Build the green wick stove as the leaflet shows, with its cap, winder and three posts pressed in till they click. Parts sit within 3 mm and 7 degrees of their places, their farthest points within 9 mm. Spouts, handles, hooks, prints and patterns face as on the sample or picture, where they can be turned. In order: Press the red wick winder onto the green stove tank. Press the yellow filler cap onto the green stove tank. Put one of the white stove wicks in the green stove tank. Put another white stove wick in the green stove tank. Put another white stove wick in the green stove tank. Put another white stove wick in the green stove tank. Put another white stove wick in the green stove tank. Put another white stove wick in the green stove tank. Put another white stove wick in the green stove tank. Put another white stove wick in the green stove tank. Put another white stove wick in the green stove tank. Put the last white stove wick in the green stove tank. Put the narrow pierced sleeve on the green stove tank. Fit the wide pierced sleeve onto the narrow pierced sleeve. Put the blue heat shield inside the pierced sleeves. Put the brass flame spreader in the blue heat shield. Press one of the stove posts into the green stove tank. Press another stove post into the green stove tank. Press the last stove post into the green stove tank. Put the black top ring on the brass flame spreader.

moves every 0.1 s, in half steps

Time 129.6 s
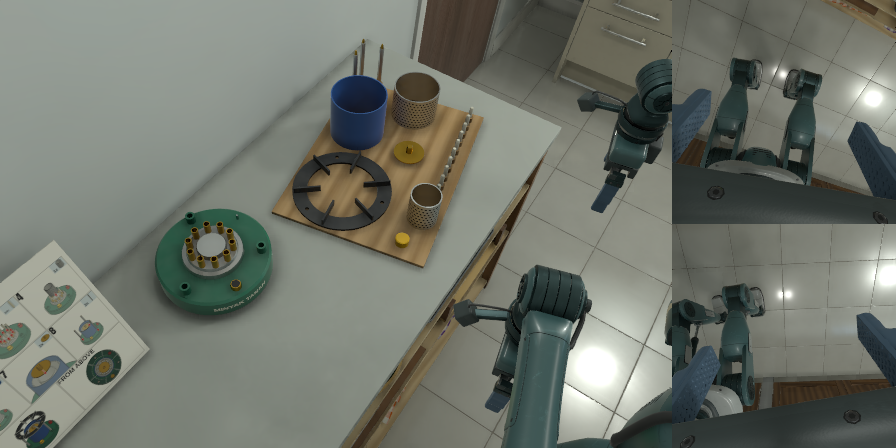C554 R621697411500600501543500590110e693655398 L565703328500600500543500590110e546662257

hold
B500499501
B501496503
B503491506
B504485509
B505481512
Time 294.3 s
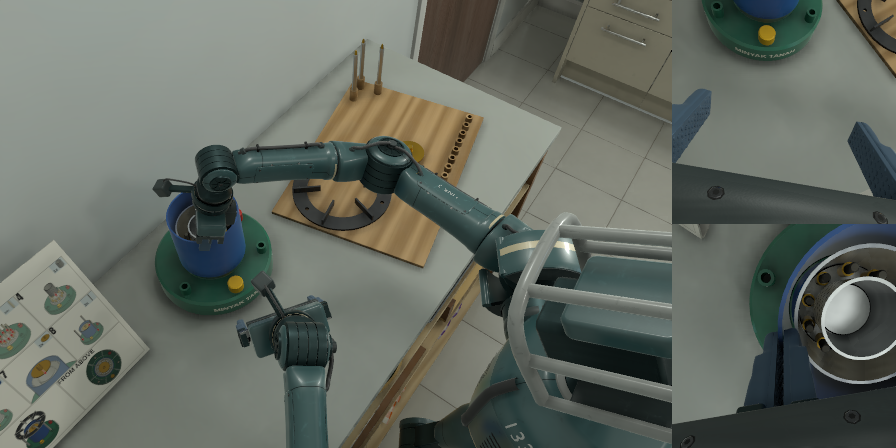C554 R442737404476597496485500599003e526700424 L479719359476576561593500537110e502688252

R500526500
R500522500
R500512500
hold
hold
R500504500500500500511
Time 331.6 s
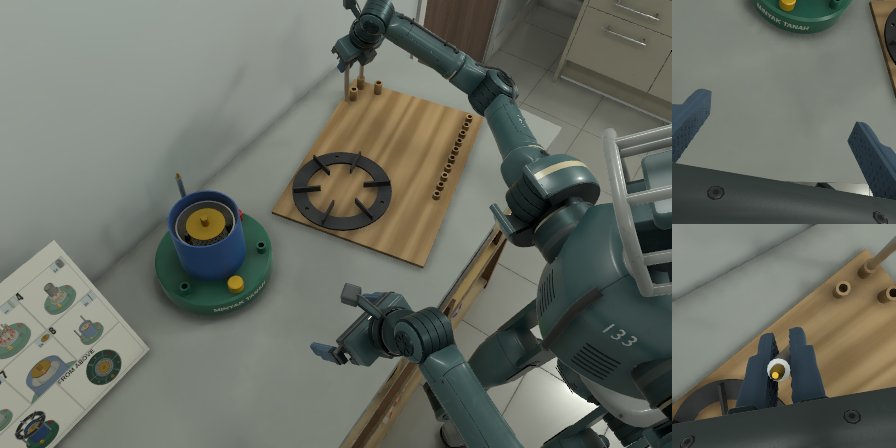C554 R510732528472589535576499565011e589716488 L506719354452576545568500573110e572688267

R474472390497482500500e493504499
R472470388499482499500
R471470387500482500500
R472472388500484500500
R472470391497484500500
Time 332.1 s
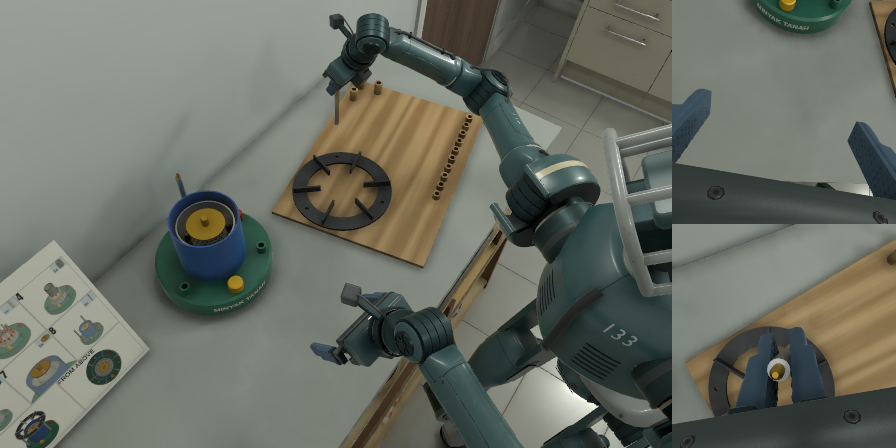C554 R503724499467589531566499575011e586714488 L506719354452576544568500573110e572688267

R471470390497482500500
R472470388499482499500
R474472390499484499500
R472470391500484500500
R472470391500482500500
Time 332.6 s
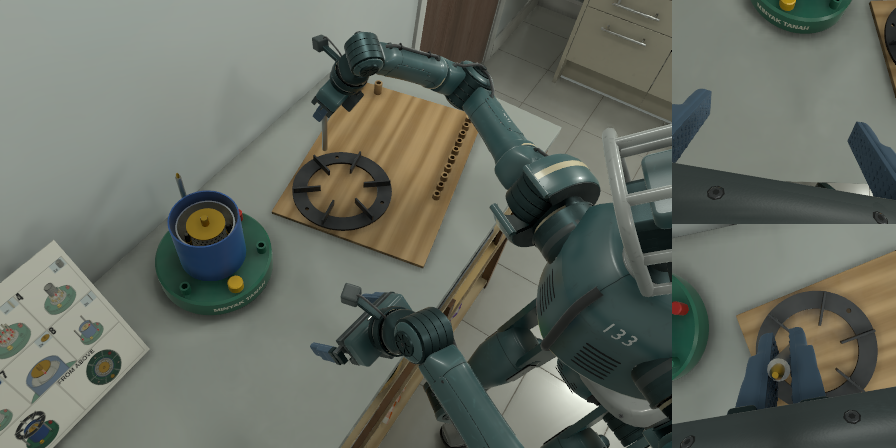C554 R495716471463590525554499584011e574708486 L506719354452576544568500573110e572688267

R471470390500482500500
R469470391499482499500
R467468394497482500500
R461468397499482501500
R455470397500480500500e432460455
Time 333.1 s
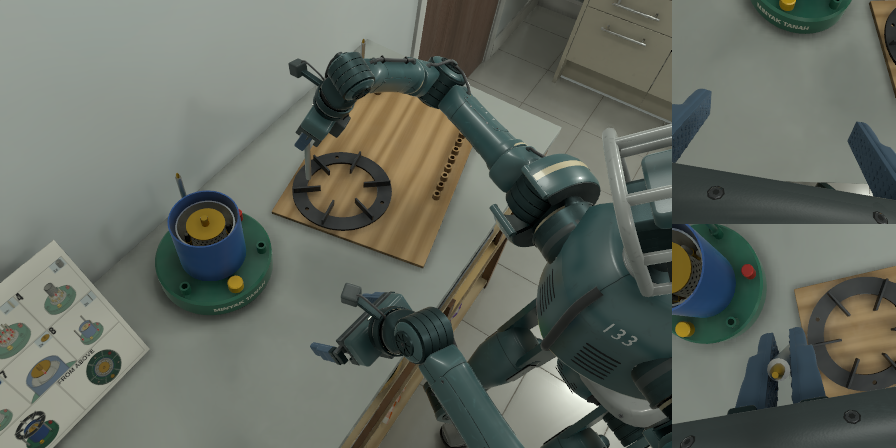C554 R486708442460590518539499592011e556699478 L506719354452576544568500573110e572688267

R447470400500480500500e435454450
R443466404499480501500
R437468410499480501500
R429470413499482501500
R419470423500484500500
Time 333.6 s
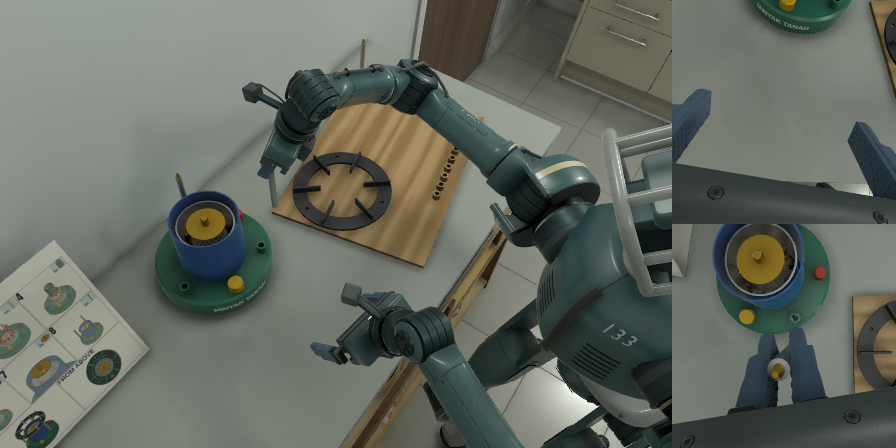C554 R470700418458590510523500597011e539688463 L506719354452576544568500573110e572688267

R410470431500484500500
R403472444500484503500e454466415
R398478453500484503500e461470411
R396492460500482503500e464478406
R396512463500480503500e465488398
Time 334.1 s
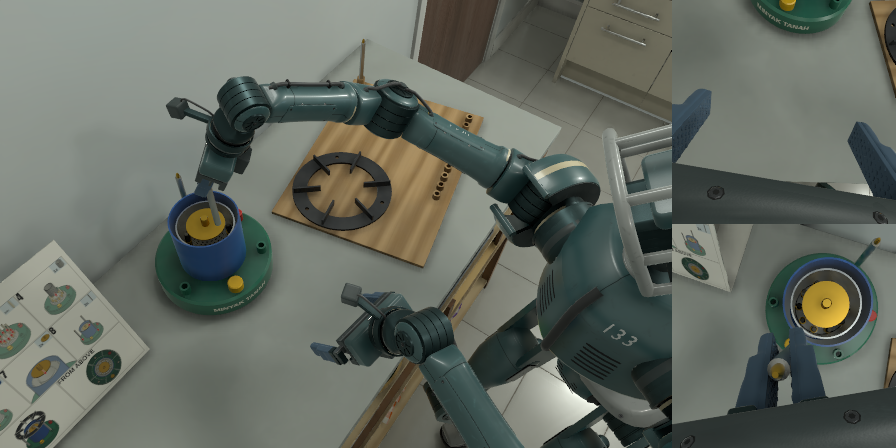C554 R444695404457590503507500600011e527680438 L506719354452576544568500573110e572688267

R406536467500482503500
R421558472500484503500
R439576482
R455584489
R469588495
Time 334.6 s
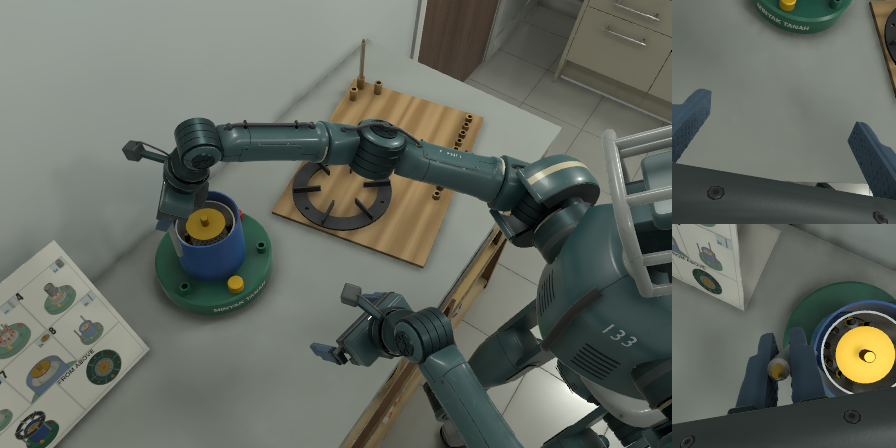C554 R428713398456590499498500600011e521685419 L506719354452576544568500573110e572688267

R479592496
R486592497
R491588497
R496570499
R500548500e497518514
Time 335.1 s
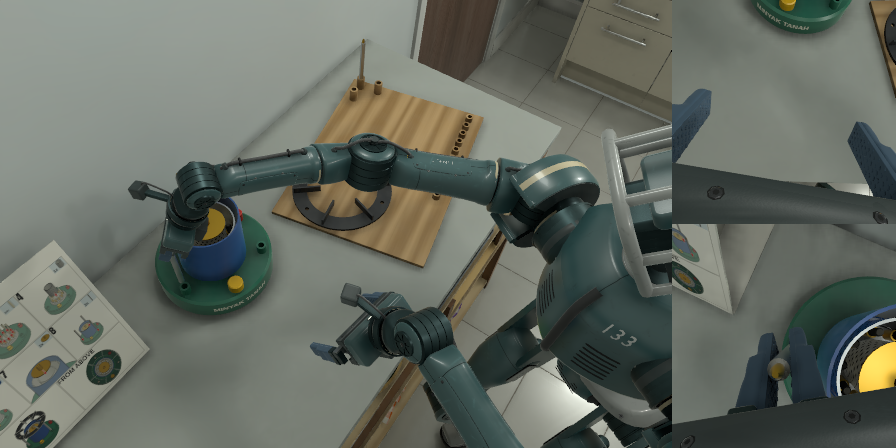C554 R425733397456590500498500600011e519697422 L506719354452576545568500573110e572688267

R501524501
hold
R500500500
hold
R500500500
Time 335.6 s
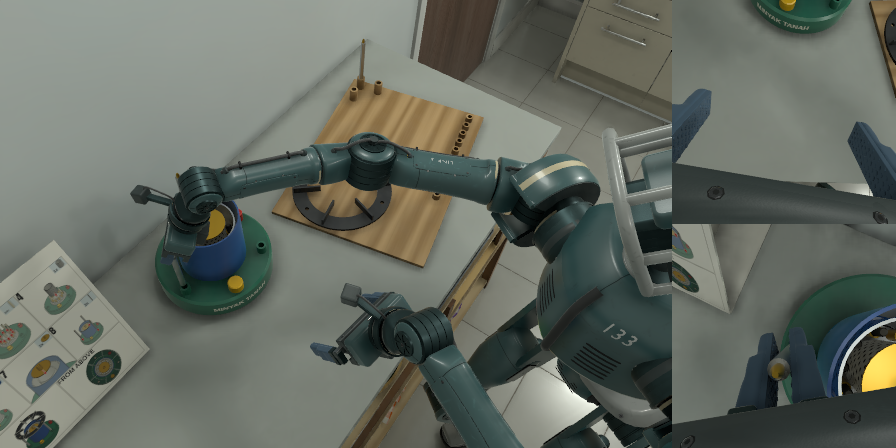C554 R425736397456590499498500600011e519698423 L506719354452576545568500573110e572688267

R500508500
R501520501
R501524501
R501522501499500499500
R501514501
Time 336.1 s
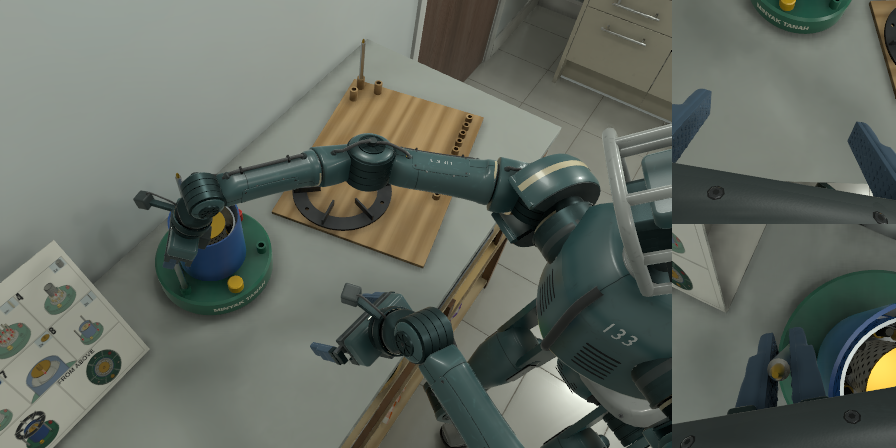C554 R425740397456590499498500600011e519700425 L506719354452576545568500573110e572688267

hold
hold
hold
R500506500
R500516500
R500524500
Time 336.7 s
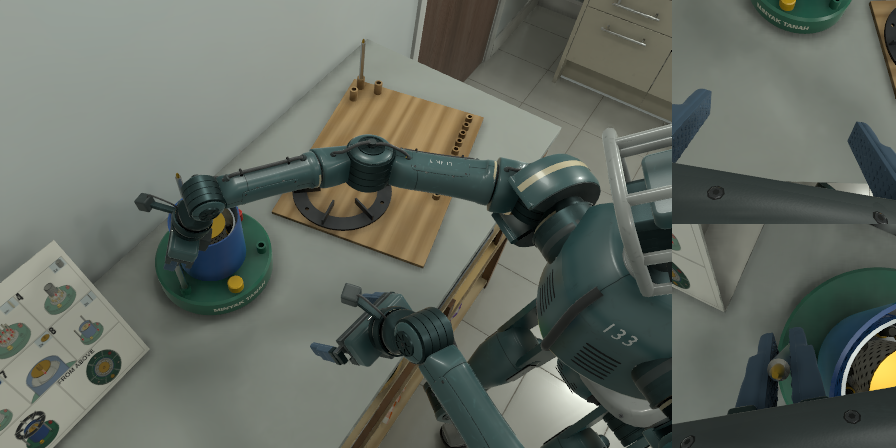C554 R425743397456590499498500600011e519701425 L506719354452576545568500573110e572688267

R500524500
R501524499
R500530500
R500532500
hold
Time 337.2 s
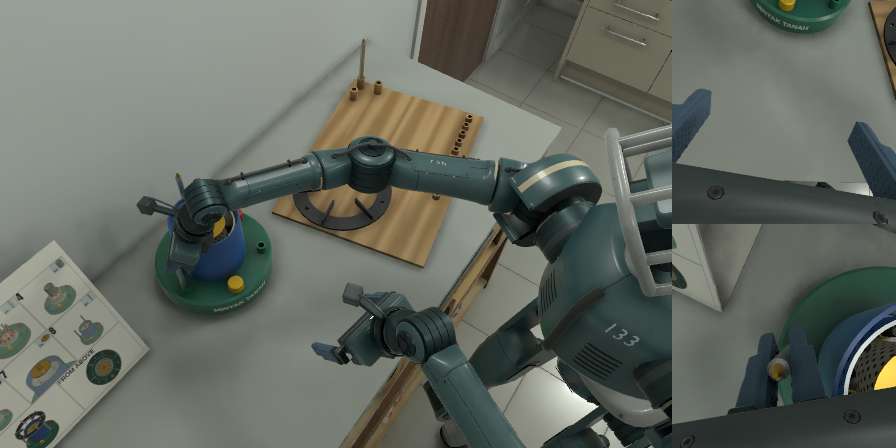C554 R425744397455589499498500600011e519702425 L506718354452575545568500573110e572688267

hold
R500524500
R500516500
R500508500
R500500500500498497512
R500498500
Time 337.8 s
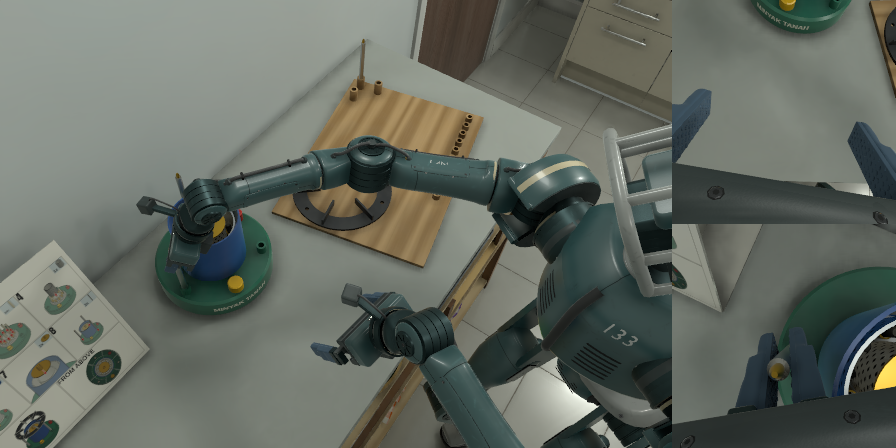C554 R425744397456590499498500600012e519702426 L506719354452576545568500573110e572688267

hold
R501496499
R501494499
R500482500
R500466500
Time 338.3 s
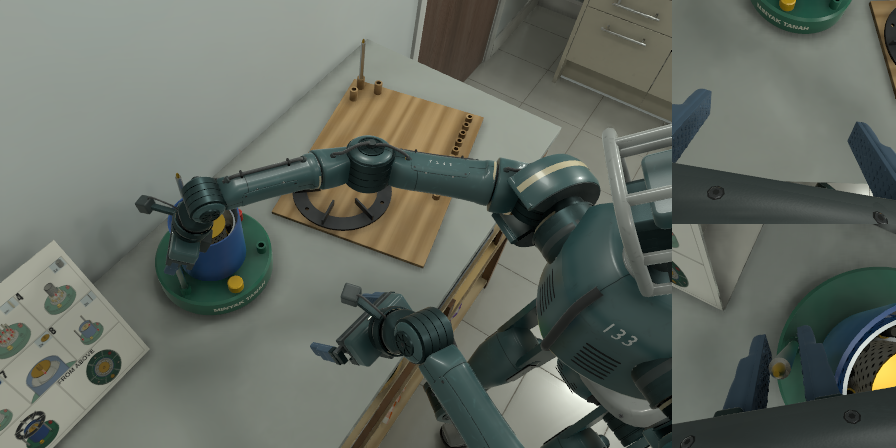C554 R425742397456590499497500600023e519701425 L506719354452576545568500573110e572688267

R500438500
R500420500
R503418503
R509434511500502500503
R522456541500506500500e515476548
